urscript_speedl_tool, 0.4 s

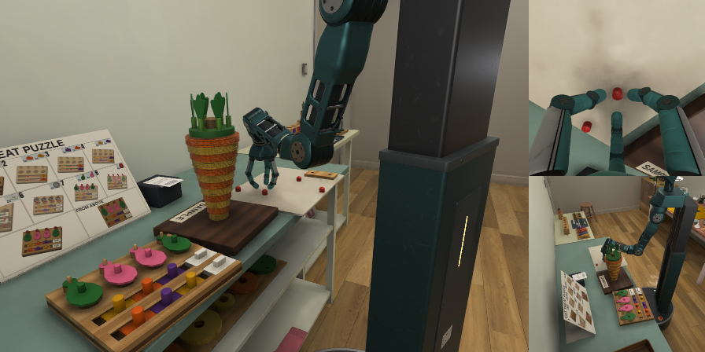R -13 376 1093, 0 100 -1, -26 -1 -97, 38, tips 0 -27 152, 24 14 153, -24 14 153. Base. Camera 1185, -1 30 95, 100 3 0

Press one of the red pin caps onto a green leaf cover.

speedl(in_tool([0.001, 0.001, 0.015, 0.00, 0.00, 0.00]), a=5)
rq_move(197)
set_thumb([0.000, 0.008, 0.000])
set_index([-0.006, -0.005, 0.000])
set_middle([0.006, -0.005, 0.000])
set_base([0.000, 0.000, 0.000])
